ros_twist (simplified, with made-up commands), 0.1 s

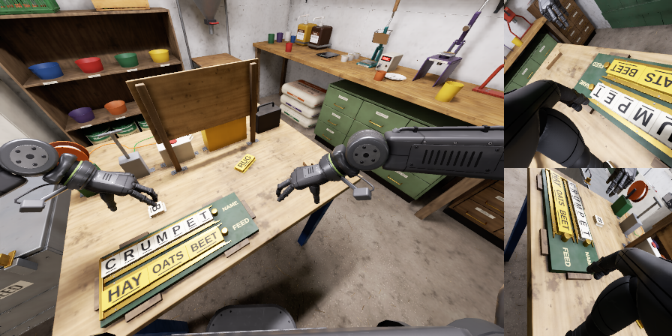R 384 -136 151, 0 0 -100, 17 98 0, 81, tips 13 -11 103, 20 89 104, 6 90 106, -8 34 55, -18 33 50. L 380 304 150, 0 -1 -100, -18 98 -1, 81, tips 13 11 103, 20 -89 104, 6 -90 105, -8 -34 55, -17 -33 50. Base. Camera 133 -2 540, 69 -2 -72, -3 -100 0

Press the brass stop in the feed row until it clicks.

finished: true
